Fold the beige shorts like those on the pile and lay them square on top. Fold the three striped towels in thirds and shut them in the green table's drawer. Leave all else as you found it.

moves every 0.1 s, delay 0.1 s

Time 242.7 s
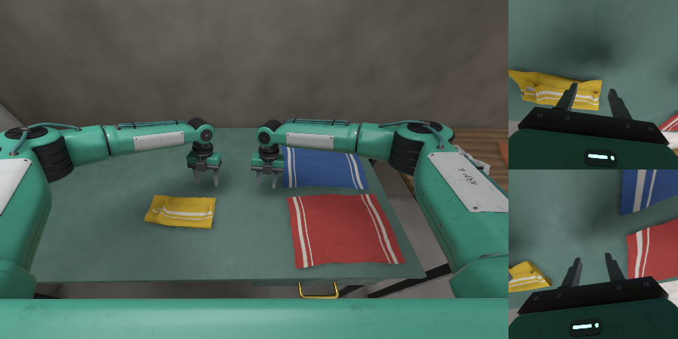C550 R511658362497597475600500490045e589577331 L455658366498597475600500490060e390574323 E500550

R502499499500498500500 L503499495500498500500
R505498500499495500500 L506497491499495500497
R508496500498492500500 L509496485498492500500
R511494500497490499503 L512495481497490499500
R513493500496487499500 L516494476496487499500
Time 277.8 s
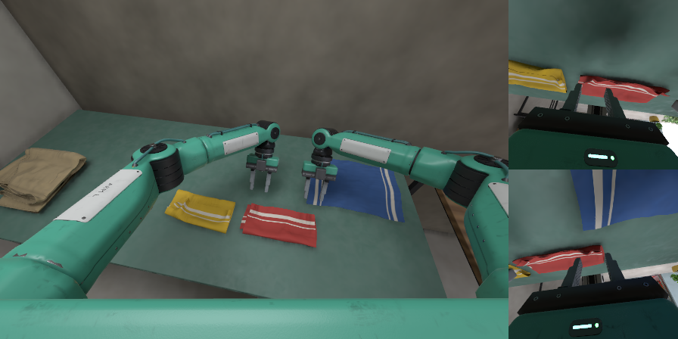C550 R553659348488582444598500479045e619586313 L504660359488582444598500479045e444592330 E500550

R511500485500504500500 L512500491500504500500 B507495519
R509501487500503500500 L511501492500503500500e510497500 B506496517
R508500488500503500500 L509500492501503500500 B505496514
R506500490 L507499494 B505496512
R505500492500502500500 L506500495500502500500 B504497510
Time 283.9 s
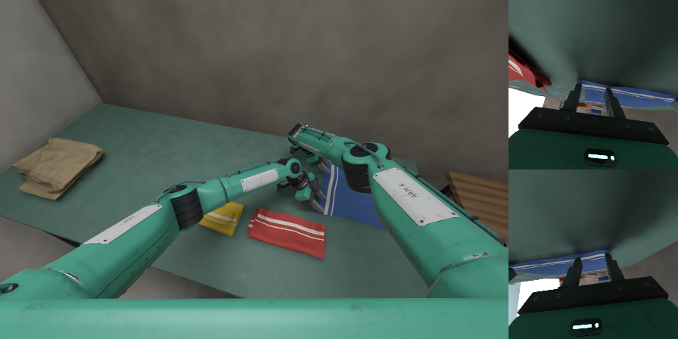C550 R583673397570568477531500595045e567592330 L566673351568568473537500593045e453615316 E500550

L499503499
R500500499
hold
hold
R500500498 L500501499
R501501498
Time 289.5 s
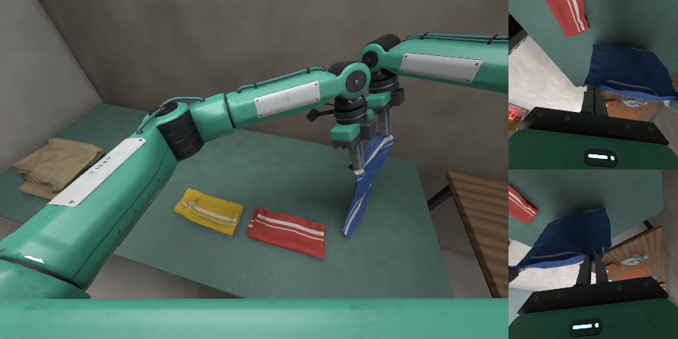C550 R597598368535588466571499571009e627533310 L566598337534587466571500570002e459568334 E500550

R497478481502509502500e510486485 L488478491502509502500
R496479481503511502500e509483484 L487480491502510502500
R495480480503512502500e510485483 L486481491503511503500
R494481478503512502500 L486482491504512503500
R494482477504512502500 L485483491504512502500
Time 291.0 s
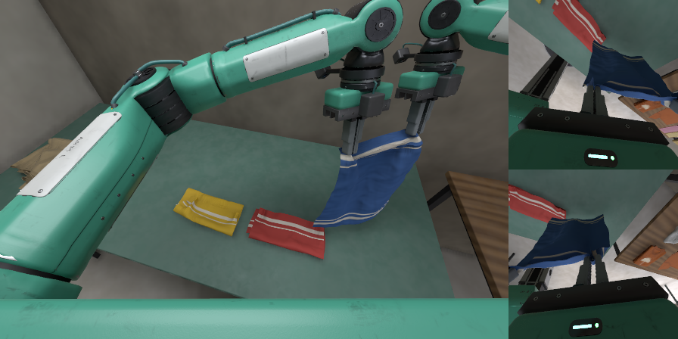C550 R591577342511594468594500533009e643524287 L550577328511594467595500533002e456552335 E500550

hold
hold
hold
hold
hold
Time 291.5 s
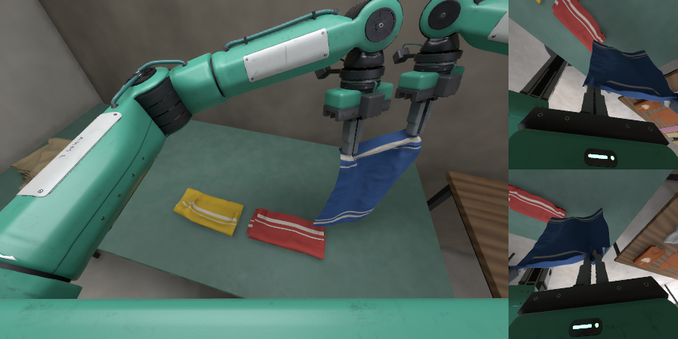C550 R591577343511594468594500533009e642524287 L550577328511594467594500533002e456552335 E500550

hold
hold
hold
hold
hold
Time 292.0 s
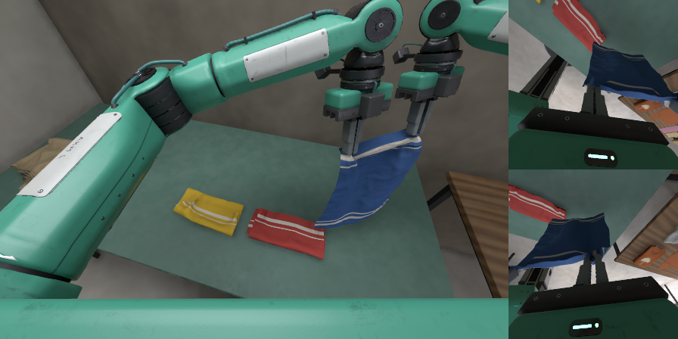C550 R591577343511594467594500533009e642524287 L550577328511594467594500533002e456552335 E500550

hold
hold
hold
hold
hold
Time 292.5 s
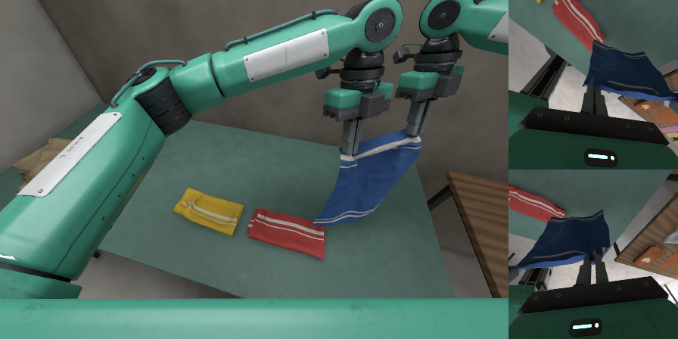C550 R591577343511594468594500533009e642524287 L550577328511594467594500533002e456552335 E500550

hold
hold
hold
hold
R498500499 L498500499
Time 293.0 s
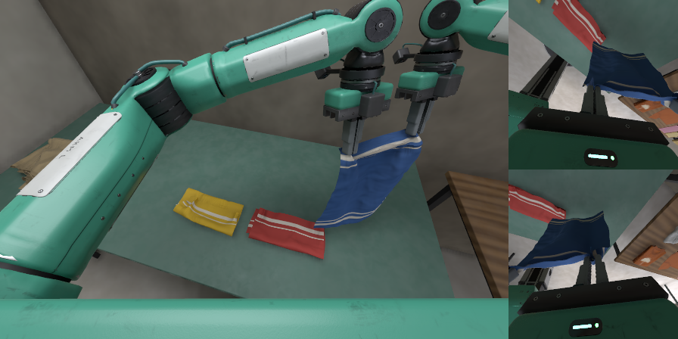C550 R591577343511594468594500533009e642524287 L550577328511594467594500533002e456552335 E500550

R497500500 L496500500 B500499499
R495500501 L495500500 B499498498
R494500502 L494500501500499500500 B498497498
R493500502500499500500 L492500501 B498496497
R491500503 L490500502 B498495496
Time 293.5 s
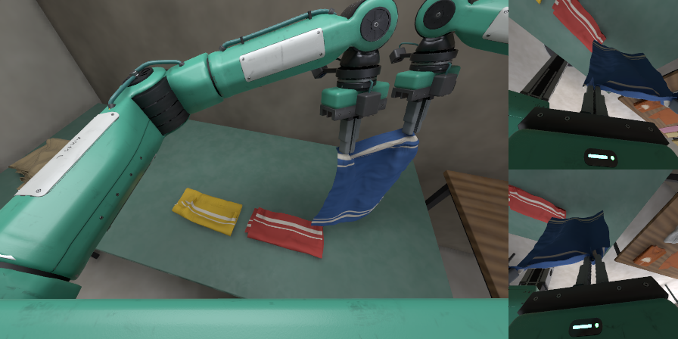C550 R589577344511594467594500533009e641524289 L548577329511594468594500534002e454552335 E500550

R489500505501499500500 L489501503500500500500 B498494495
R488500506 L488501504500499500500 B497493495
R486499506500499500500 L486500504 B496492494
R485500506500499500500 L485500504500499500500 B496491494
R483500507500498500500 L484500505 B496491493
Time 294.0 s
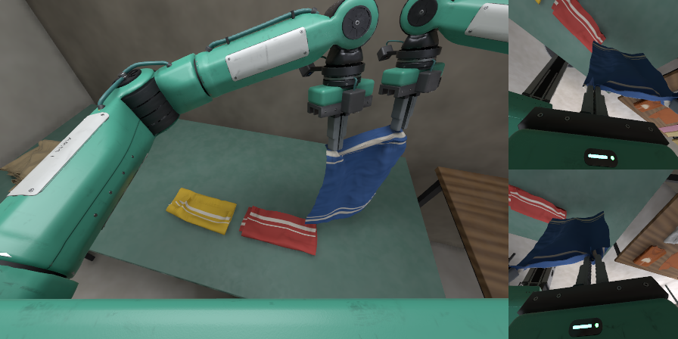C550 R583576347512594468594500535009e637522294 L542577332512594468594500535002e448553336 E500550

R482500508e486494514 L483500506500498501500 B495490492
R481500508500498500500e485493514 L481500506500498501500 B495489491
R480499508e484495515 L480500505500498500500 B495488491
R479500509501498500500e483497516 L479501506 B495488490
R477501510e481495516 L478501507500499500500 B494488490
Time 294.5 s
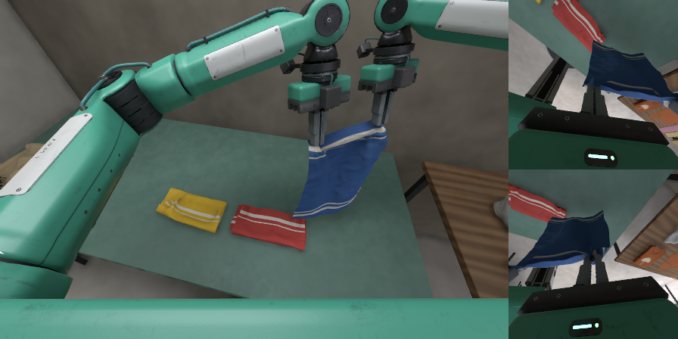C550 R573577352513594468592500538009e630520301 L533577335513594468592500538002e439554337 E500550

R475500510500498500500 L477500507500498500500 B494487490
R475500510500498500500 L476499507500498500500 B494486489
R475500510501498500500 L475500507500498501500 B493485488
R475500510501498500500 L476501507500498501500 B493485488
R473500510500498500500 L474500507500498500500 B493485489
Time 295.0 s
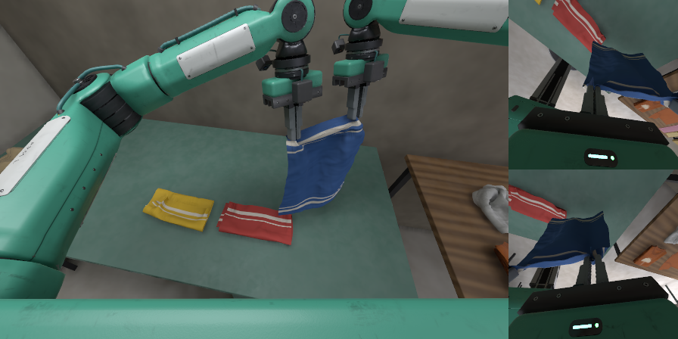C550 R561577358514594469591500542009e619518310 L521577340514594469591500542002e428555336 E500550

R471500511500497500500 L473500507500498500500 B493485488
R471500511e473497516 L473500507500498500500 B493485488
R472500510500498500500e473497515 L473500507500498500500 B493484487
R473500509500497500500e473499514 L473500506500497500500 B493484488
R472501510 L473501506 B492484488
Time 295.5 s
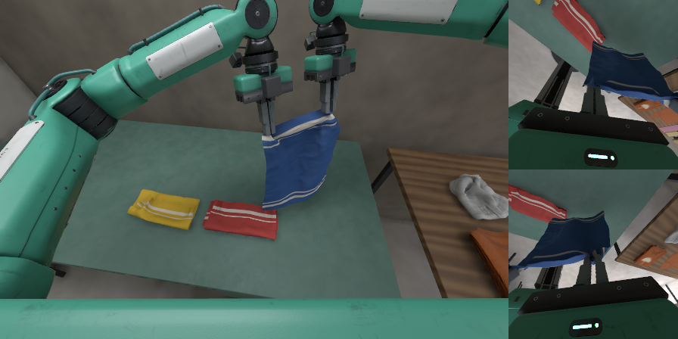C550 R546577364515594469589500546009e606517318 L507577344516594470589500546002e415557334 E500550

R471500510501498500500 L472500506500498501500 B492484488
R471500509501498500500 L473500506500498501500e476497493 B493485487
R472500508501497500500 L473500506500498500500e478498493 B493485487
R472501508500497500500 L474500506500498500500 B493485488
R472500508500498500500 L474500505500497500500 B493484488
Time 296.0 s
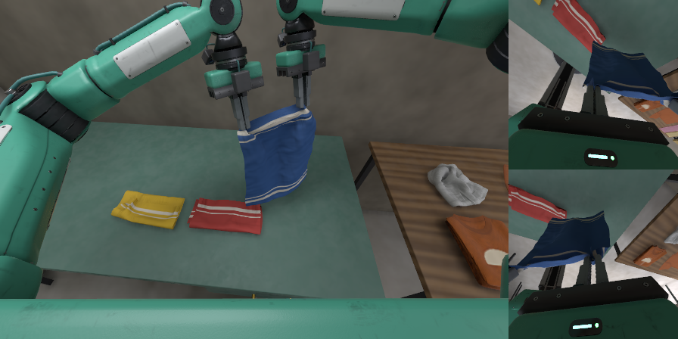C550 R530576370517594470587500550009e591518325 L492576348517594470587500550002e403556331 E500550

R473500507500498500500e471501509 L475500504 B493485488
R474501507500498500500e471500507 L475501504500498500500 B493485489
R474501507501498500500 L475501504500498500500 B494486489
R475500506501498500500 L476500504500498500500 B494486489
R477500506500498500500 L478500504500498501500 B494487489
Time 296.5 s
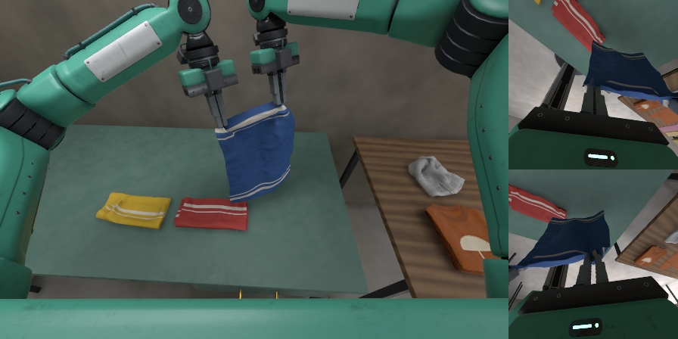C550 R516577374518594471585500553009e576519329 L479577351519594471585499553002e393558326 E500550

R477500505500498500500 L479500502500498501500 B494488490
R478500504500498500500 L480500501 B495488491
R479501504 L480500502500499500500 B495489492
R481501504501498500500 L482500503500498500500 B495489492
R483500504 L484501502 B495490492
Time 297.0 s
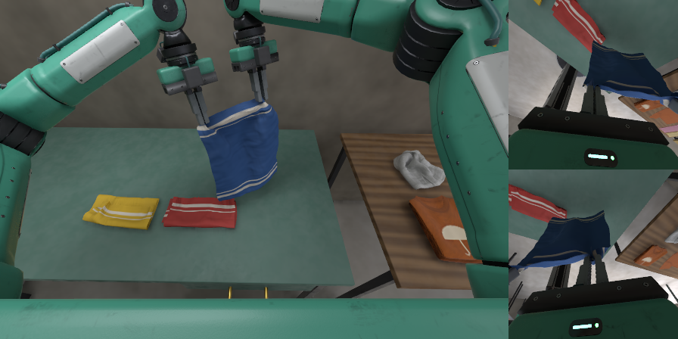C550 R504577377519594471583500556009e563522331 L468577353519594472583500556002e385559322 E500550

R485500502500499500500e478502500 L486500500500499500500 B496491493
R486501502500499500500 L487500500500499500500 B497492494
R486500502 L487501501500499500500 B497493494
R489500502500499500500 L489501501 B497494495
R491500501500499500500 L491500500500499500500 B497495496
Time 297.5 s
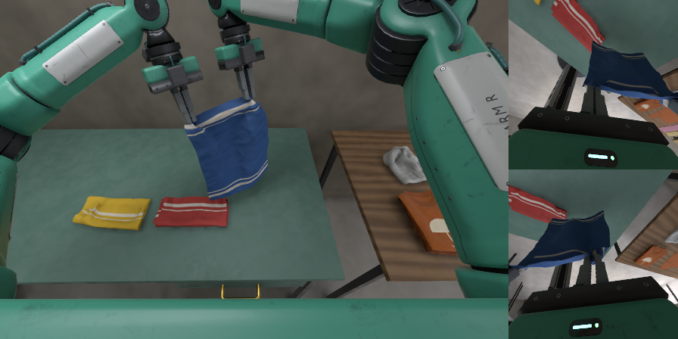C550 R496576379520594472582500558009e554524331 L460577354520594472581500558002e380559318 E500550

R493500500 L493500499 B498495496
R494500500 L495500499 B499496497
R497501500500499500500 L497500500 B499497498
R498501500 L498500500
hold
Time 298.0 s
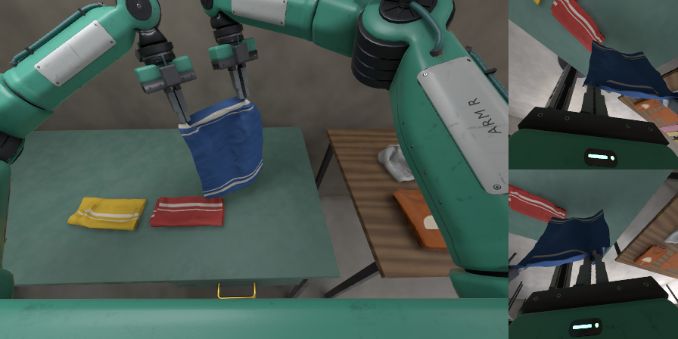C550 R492577380520594472581500559009e549525331 L457577355520594472581500559002e378559317 E500550

hold
L500500499
hold
hold
hold
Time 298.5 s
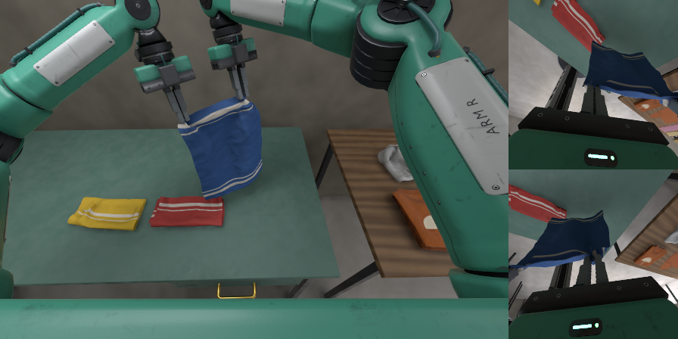C550 R492577380520594472581500559009e548525331 L457577355520594472581500559002e378559317 E500550

hold
hold
hold
hold
R504500495500501500500 L503500496500501500500
R507500491500502500500 L506500494500502500500e501493501
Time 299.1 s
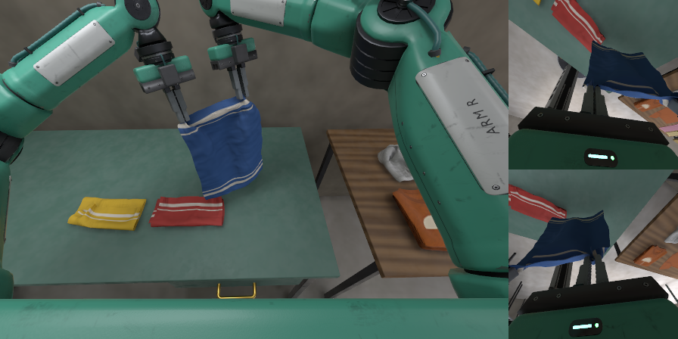C550 R492577380520594472581500559009e549525331 L457577355520594472581500559002e378559317 E500550

R512499487501503500500 L509500491500503501500e499487500
R515499483501504501500 L511499488501504501500e500484500
R518499479501505501500 L513499484501505500500e501481500
R520500477500506500500 L514500483501506500500e501483500
R520499475500506500500 L514500482500506500500e503483501
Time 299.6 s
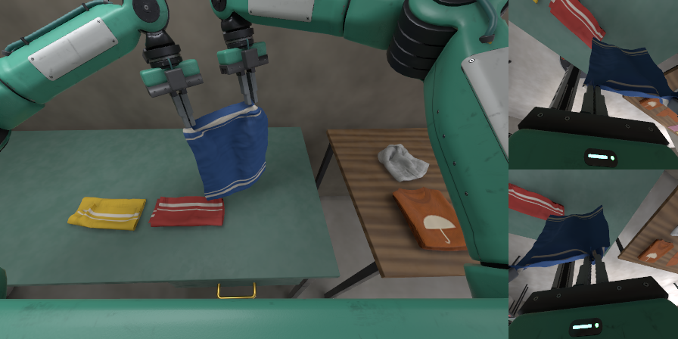C550 R499576372518594472585500553009e561521330 L462576349518594472585500553002e378552317 E500550

R519499475500506501500 L515499482500506501500e505489503
R518500475501506501500 L514500482501505501500e508495505
R518500475501506500500 L514500482501505501500e507499505
R517500474500506500500 L513500481500506500500e507500505
R516500474500506500500 L512501481500506500500e508499505
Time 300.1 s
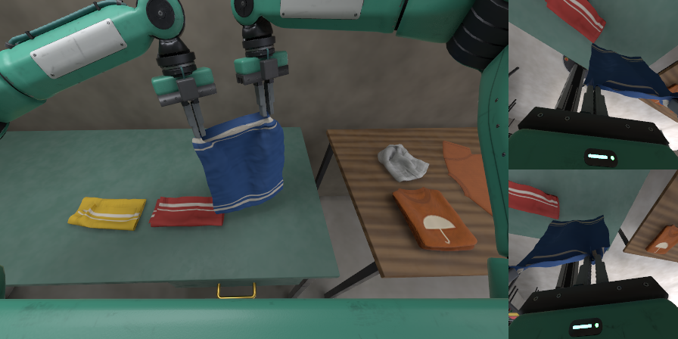C550 R509576359514595472590500544009e579517327 L469576340514595472590500544002e380548318 E500550

R516500474501506500500 L511501481500506500500
R516500473501506500500 L511500481501506501500
R515500473500505500500e524493489 L511500481501506501500
R514501473500505500500 L511500480501506500500
R513501472501506500500 L511501480500506500500
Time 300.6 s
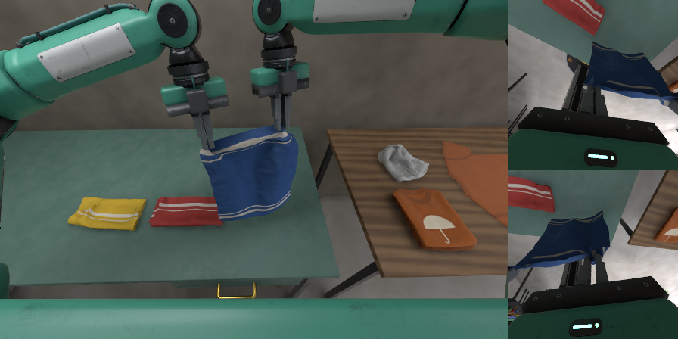C550 R517576345511595471594500534009e593513322 L475576331510595472594500534002e384547320 E500550

R513500472501506500500 L510501480500505500500
R513500472500506500500 L510501479501505500500
R513501472500505500500e520495487 L510501479501506500500
R512501471501505500500e519494486 L510502479500506501500
R511502471501506500500e519495486 L509502479500506501500
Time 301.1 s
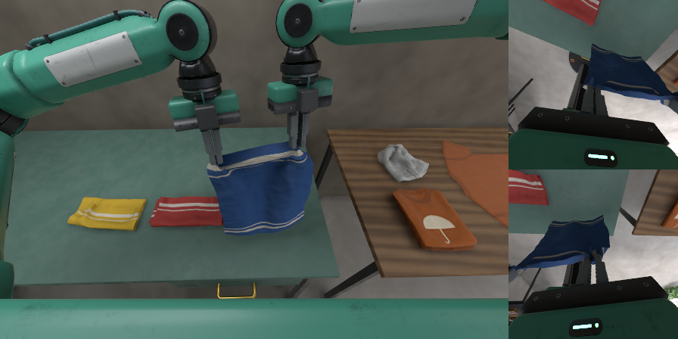C550 R524577330507596472597500524009e605511315 L481577320507596472597500523002e388546323 E500550

R511502471501506500500 L508502479501505500500
R510502471500505500500 L508502479501505500500
R509502470500505500500 L507502478500506500500
R508503470501506500500 L506503478500506500500
R507503471501505501500e513496487 L505503478501505500500
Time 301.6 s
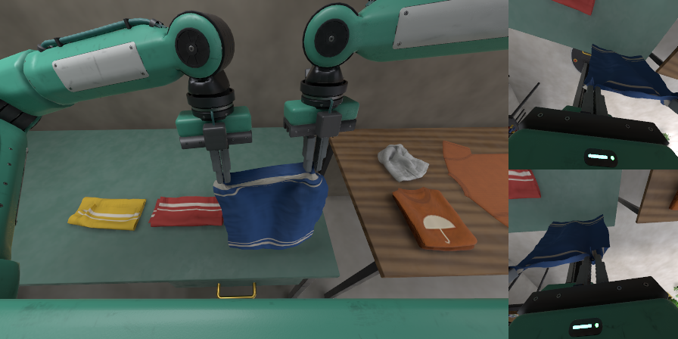C550 R529578315504596472599500514009e614509308 L486578309504596472599500513002e393545326 E500550

R506503470501505500500e511494487 L505504478501505500500
R505505470500505500500e510496489 L504505477501505500500
R505506471500505500500 L504506478500505501500
R504507474501504500500 L503507480500505501500
R503507478501503500500 L502507483501504500500
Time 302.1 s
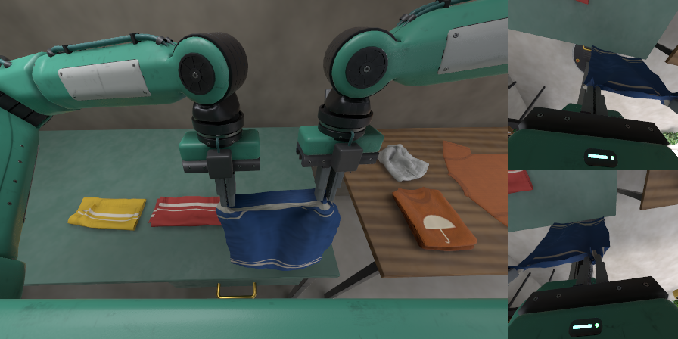C550 R532580300501596474600500504009e621507302 L488580298501596473600500504002e398544328 E500550

R501505484500502500500 L501505487
R500503489500502500500 L500503491500501500500
R500502494 L499502495
hold
hold
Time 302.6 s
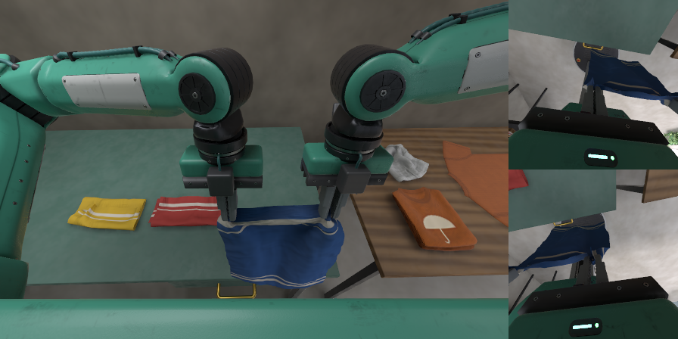C550 R532582294500597474600500501009e622506300 L489582293500597474600500501002e400545329 E500550

R500500499
hold
hold
hold
hold
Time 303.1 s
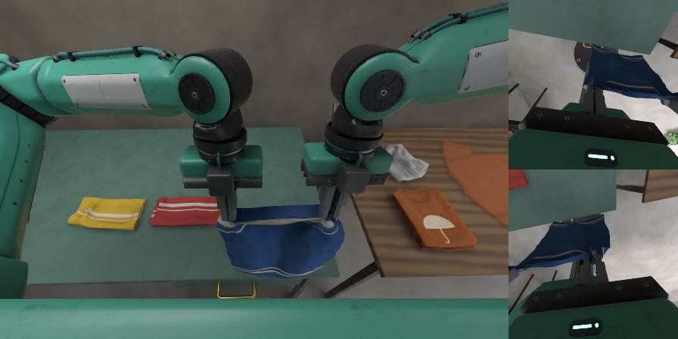C550 R532582294500597474600500501009e622507300 L489582293500597474600500501002e400545329 E500550

hold
hold
hold
hold
R500505499 L500505499
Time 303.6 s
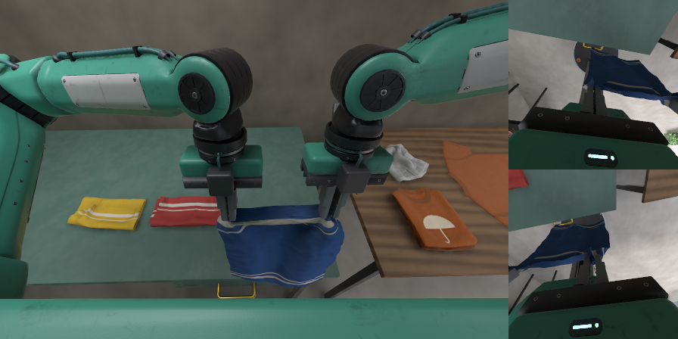C550 R532582294500597474600500501009e622507300 L489582294500597474600500501002e400545329 E500550

R500509500 L500509500501501500500
R500514503501500500500 L499514502
R500517506502500500500 L499517505502500500500
R500519509503500500500e495505507 L499519510503500500500
R500518514503500500500e495503506 L500519514503500500500
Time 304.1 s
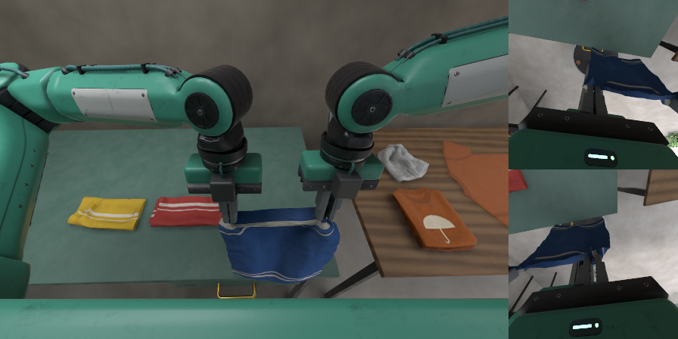C550 R532588296500597476600500501009e621509302 L489588296500597476600500501002e400548329 E500550

R500517519503500500500 L500517519503500500500
R500516522504500500500 L499516522503500500500
R500515524504500500500 L499515524504500500500
R499515524504500500500 L499516524504500500500
R499516522503500499500 L500515523504500500500
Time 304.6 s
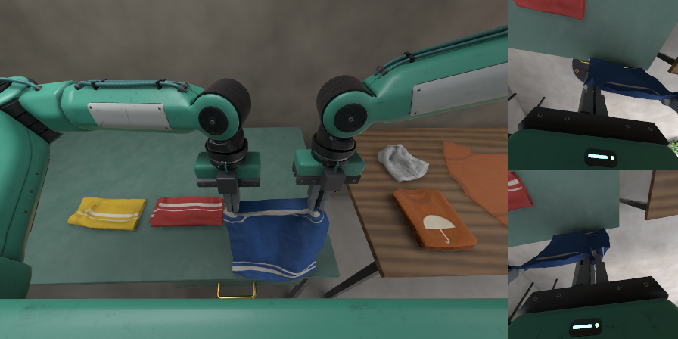C550 R532597307500598481600500501009e620512306 L489597307500598481600500501002e398553328 E500550

R500516522504500499500 L500516522504500500500
R500515522504501500500 L499516521503500500500
R500515521504501500500e496505506 L500516521503500500500
R500516521503500500500e495505507 L500515521504500500500e499503500
R500516521503500500500 L499516521504501500500
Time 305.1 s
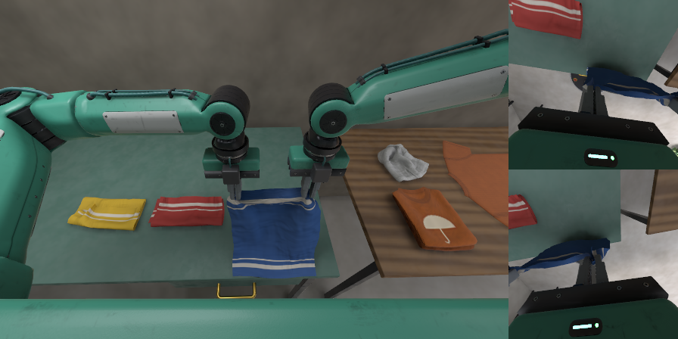C550 R532605320500599487600500501009e617516311 L489605319500599487600500501002e396557328 E500550

R500516521504500500500 L499516522504500500500
R499516521504500500500 L500517521504500500500
R499516521504500500500 L500517520504500500500
R500518520504500500500 L500517520504500500500
R500518520504500500500 L500517520504500500500
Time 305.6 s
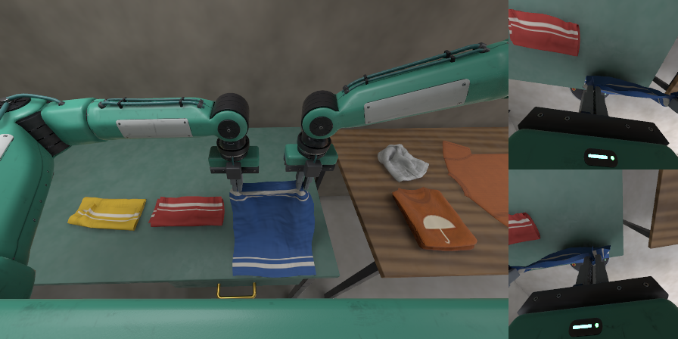C550 R532614332500600493600500501009e615521315 L488614331500600494600500501002e396561328 E500550

R500518520504500500500e493507507 L500517520504500500500
R500518520504500500500e493506507 L499518520504501500500
R500517519504500500500 L499518519504500500500
R499517519504500500500 L500518519504500500500
R500518519504500500500 L500518519504500500500
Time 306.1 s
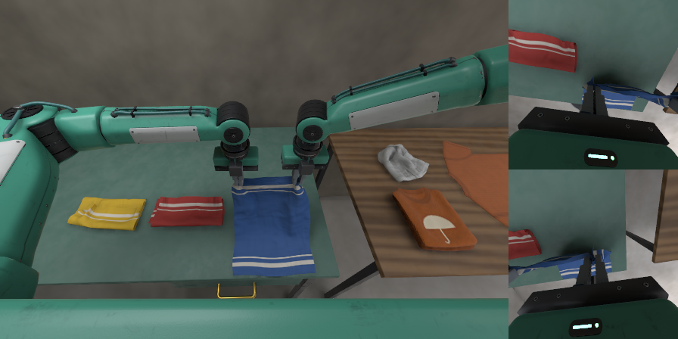C550 R532624343500600500600500501009e611525319 L488624342500600500600500501002e397565328 E500550

R500519520505500500500 L499518520505500500500
R500518520505500500500 L499518520505500500500e504504501
R499518519505500500500 L500518519505500500500
R500517520506500500500 L500518520505500500500
R500518520506500500500e497516506 L500518519505501500500
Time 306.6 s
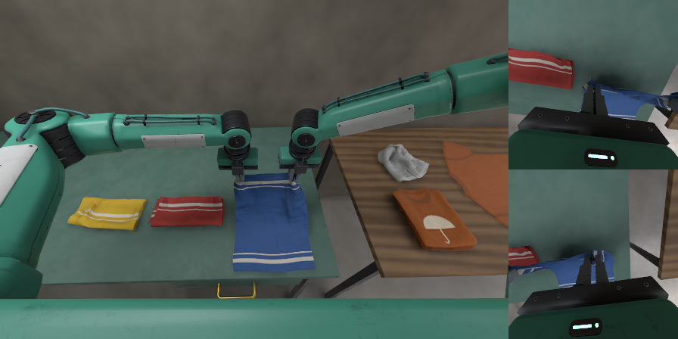C550 R532634354500600508600500501009e608531322 L488634353500600508600500501002e399568328 E500550

R500517519505500500500e501523505 L500517519505501500500
R500516516504500500500e501519504 L500515517505500500500
R500513514504500500500e497512504 L500514514504500500500
R499510510503500500500e497506503 L499510510503500500500
R499507506502501500500e498505502 L499506506502500500500
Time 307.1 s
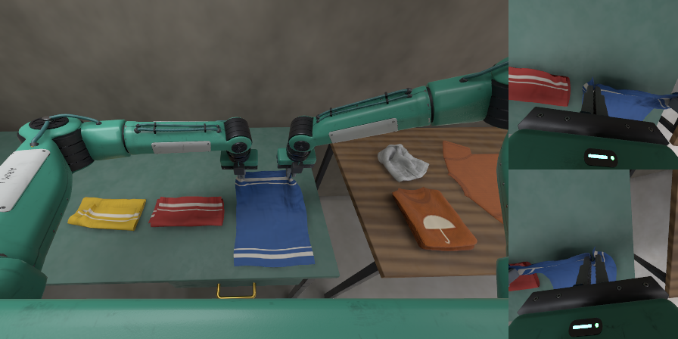C550 R532642363500599516600500501009e607540325 L488642363499599516600500501002e401572328 E500550

Re499502501 L500503503
L500501500501500500500
hold
L500500498
hold
